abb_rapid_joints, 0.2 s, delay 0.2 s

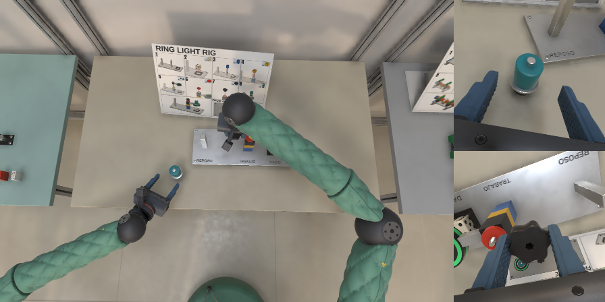R joints 98 20 -82 78 -85 101 -117, 884 7 201, 0 1 -100, 8 100 1, 43. L joints 79 69 -80 132 45 -51 -127, 724 244 97, 76 -34 -55, -40 -92 1, 70. Torso joints 533. Base. Camera 587 29 1106, 25 0 -97, 4 -100 1
T_ROB_R: MoveAbsJ [98.1,20.2,-82.0,77.6,-85.0,101.2,-117.1], vmax, fine, tool0;
T_ROB_R: g_MoveTo 42.6;
T_ROB_L: MoveAbsJ [79.4,69.4,-79.9,132.2,45.1,-51.1,-126.6], vmax, fine, tool0;
T_ROB_L: g_MoveTo 69.6;
Set_torso [532.9];
Set_base [0.0,0.0,0.0];

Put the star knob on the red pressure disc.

T_ROB_R: MoveAbsJ [97.6,24.4,-81.9,78.9,-85.4,101.5,-129.3], vmax, fine, tool0;
T_ROB_R: g_MoveTo 32.8;
T_ROB_L: MoveAbsJ [79.3,69.5,-79.9,132.1,45.1,-50.9,-126.6], vmax, fine, tool0;
